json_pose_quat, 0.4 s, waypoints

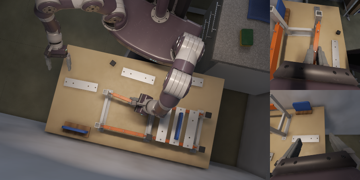R 393 -352 167, 64 30 -70, 42 -91 0, 94. L 374 71 176, 7 -63 -77, -99 -11 0, 15. Base. Camera 469 140 1522, -11 -6 -99, -47 89 0
{"right": {"position": [0.393, -0.352, 0.167], "rotation": [0.084, -0.901, -0.200, -0.375], "gripper": 0.094}, "left": {"position": [0.374, 0.071, 0.176], "rotation": [0.224, 0.700, -0.629, 0.253], "gripper": 0.015}, "base": [0.000, 0.000, 0.000]}

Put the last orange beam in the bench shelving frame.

{"right": {"position": [0.393, -0.353, 0.167]}, "left": {"position": [0.371, 0.056, 0.172], "rotation": [0.217, 0.720, -0.606, 0.261], "gripper": 0.001}}
